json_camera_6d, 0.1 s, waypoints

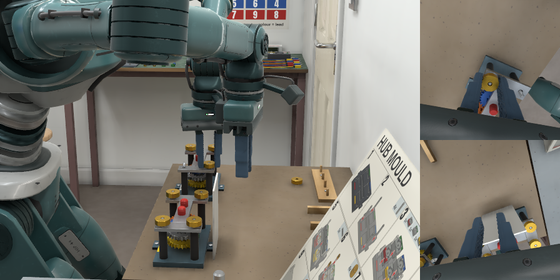R 57 46 1025, 1 96 28, -23 27 -93, 21. L -2 44 1267, 1 96 28, -99 4 -11, 23. Base. Camera 485, -1 -96 -28
{"right": {"position": [0.057, 0.046, 1.025], "rotation": [0.974, 0.056, -0.221, -0.228, 0.274, -0.934], "gripper": 0.021}, "left": {"position": [-0.002, 0.044, 1.267], "rotation": [0.116, 0.278, -0.954, -0.993, 0.038, -0.109], "gripper": 0.023}, "base": [0.000, 0.000, 0.000]}

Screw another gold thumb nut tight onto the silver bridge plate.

{"right": {"position": [0.057, 0.046, 1.025], "rotation": [0.974, 0.056, -0.221, -0.228, 0.274, -0.934], "gripper": 0.021}, "left": {"position": [-0.001, 0.043, 1.267], "rotation": [0.037, 0.280, -0.959, -0.999, 0.024, -0.032], "gripper": 0.033}, "base": [0.000, 0.000, 0.000]}
